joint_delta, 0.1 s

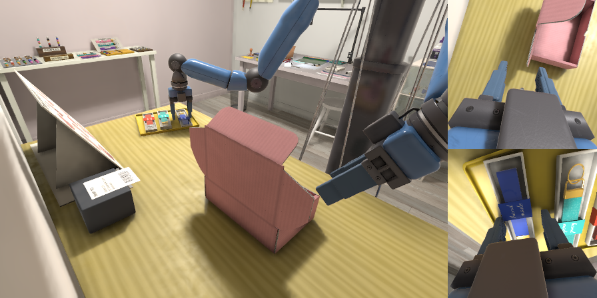R joints 50 20 86 0 -106 -114, 384 -580 24, 0 0 -100, 90 -43 0, 62. L joints 12 40 84 41 -114 -78, 654 196 239, 17 -58 -79, -99 -9 -14, 50. Torso joints 659. Base. Camera 972 285 467, -60 -61 -51, -72 70 2

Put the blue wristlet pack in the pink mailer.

R501497496500507499500 L500500499500500500500 B500500500
